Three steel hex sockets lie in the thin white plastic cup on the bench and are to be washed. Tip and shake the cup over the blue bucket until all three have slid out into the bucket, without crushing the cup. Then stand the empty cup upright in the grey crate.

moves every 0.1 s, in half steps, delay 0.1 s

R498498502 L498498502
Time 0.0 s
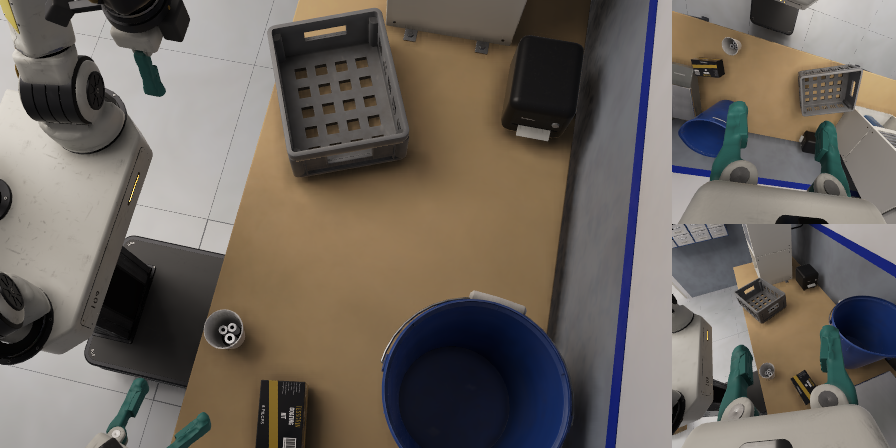C572 R448690260546541578588484456072e373658279 L443671357500600500522500597072e392660402

L498512496498494502500
L494534487495486507500e508508519
L493562475491476511500e520516534
L492584467489470513500e533526547
L492598461488464515500e542534550
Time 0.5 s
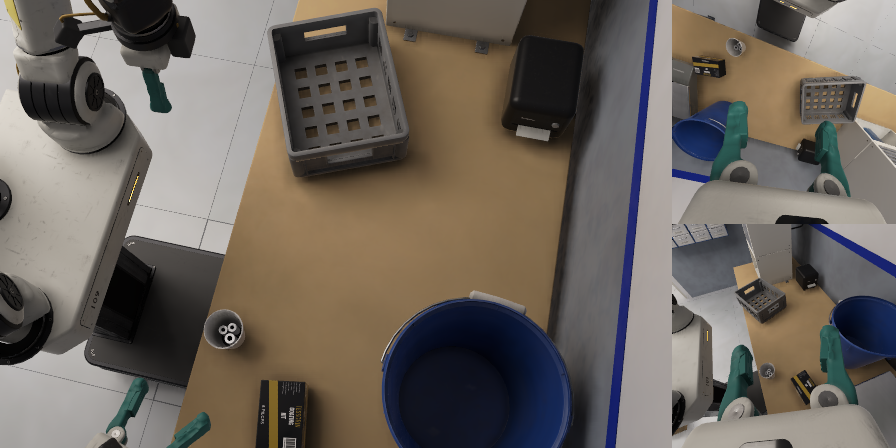C572 R448690260546541578588484456072e373658279 L442681353494600495509505599072e395663407

L491604459486462516500e550540551
L491604459486460516500e554544548
L491604459486462516500e557548546
L491604459486462516500e561554542
L491604457486462518500e564562537
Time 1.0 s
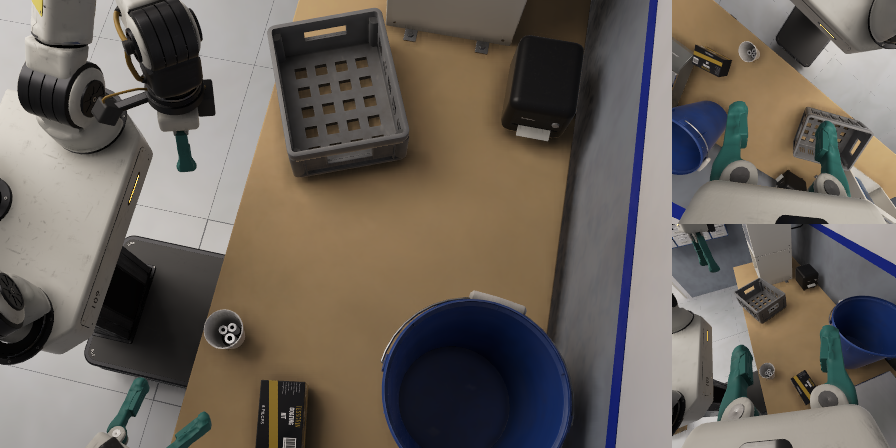C572 R448690260546541578588484456072e373658279 L441707343485597482477514596072e408673417

L491604459486462518500e564568535
L491604459486462516500e564576531
L491602459486462516500e549564525
L491602459484460516500
R496498500 L492602461486460516500
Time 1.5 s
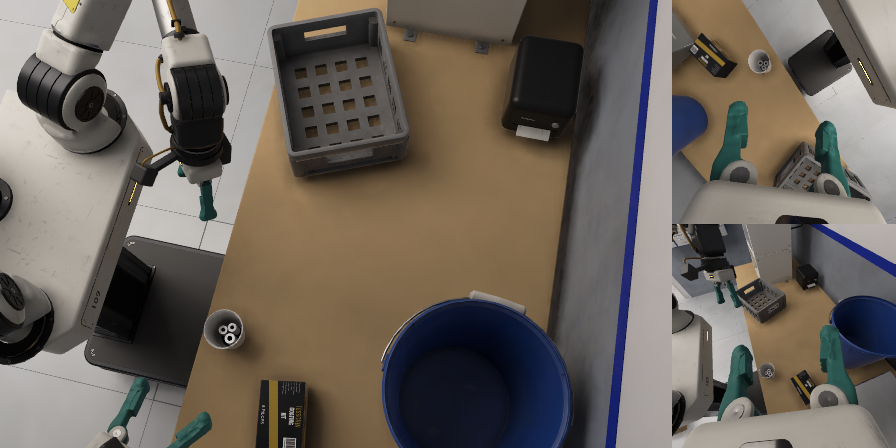C572 R448690260546541578588484456072e373658279 L440732333479592467446518583072e421687423

L492600463486460516500
L494598462486460516500e515510494
L496594464486462516500e517506490
L496594466485462514500
L497592468485460514500
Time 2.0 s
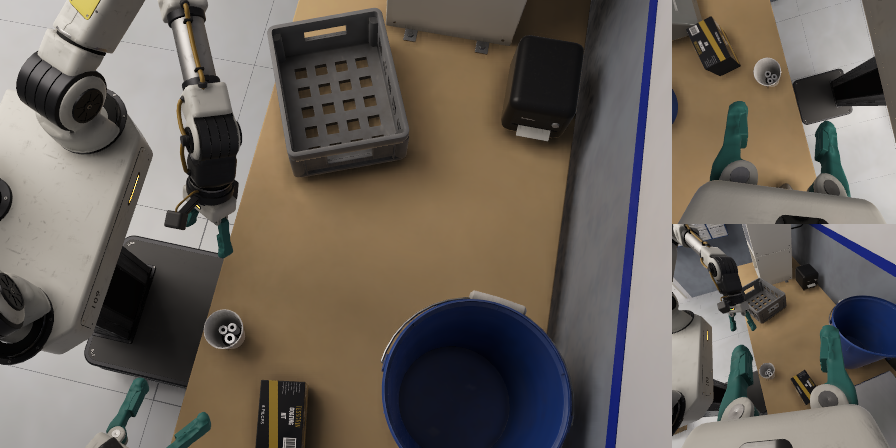C572 R448690260546541578588484456072e373658279 L438755323479584451422516560072e426690421

L497588470486460516500
L497584472486460516500
L497580474488462515500
L497578476488460515500
L500576478488460515500
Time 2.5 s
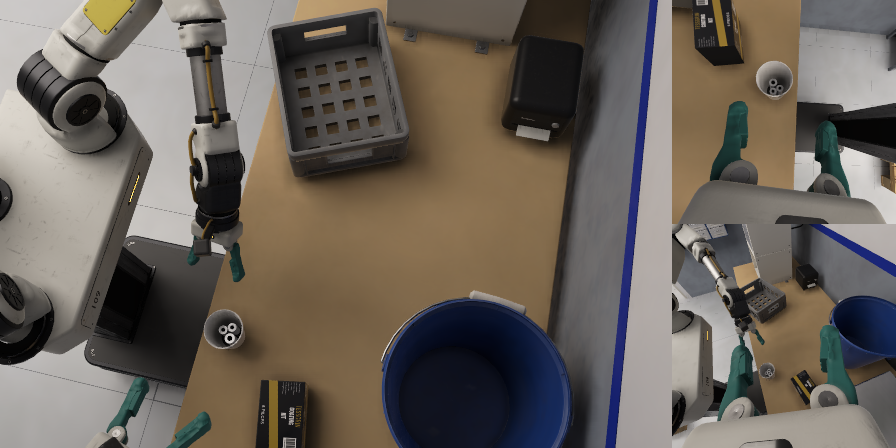C572 R448690260546541578588484456072e373658279 L438776316486576437405508531072e434693413

L500572480488460515500
L500564484489466511500
L501554488491474507500e532508440
L501538492494484505500
L502520498498492502500
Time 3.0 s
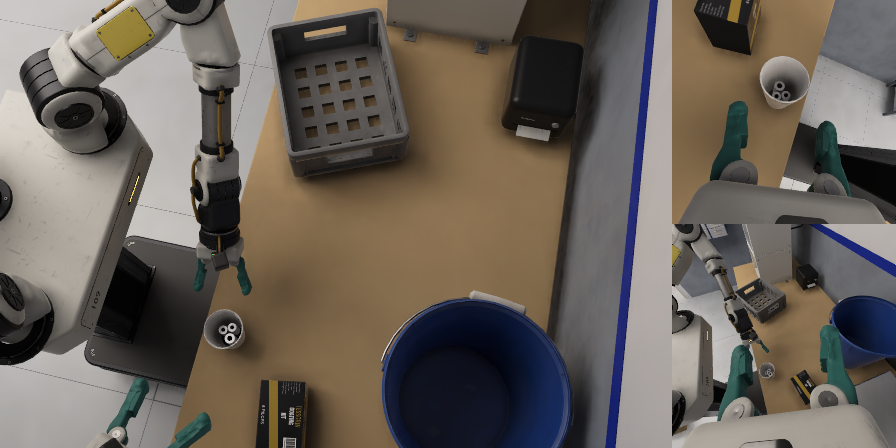C572 R448690259546541578588484456072e373658279 L438791312495569428400500507072e442695400

hold
hold
hold
hold
hold
L498498502
